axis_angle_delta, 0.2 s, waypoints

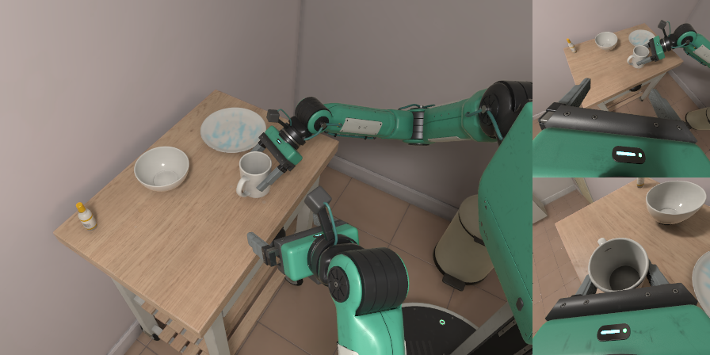R 583 -331 956, 70 40 -58, 50 -87 0, 77. L 521 -25 1178, 39 -71 -58, -91 -40 -13, 110. Camera 561 339 1743, -1 -64 -77, -100 1 0

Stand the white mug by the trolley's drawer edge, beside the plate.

right position: 0.0 0.0 0.3; rotation: 0.41 -0.91 0.06 0.1; gripper: 6.7
left position: 0.0 0.0 0.0; rotation: -0.57 -0.82 -0.03 0.1
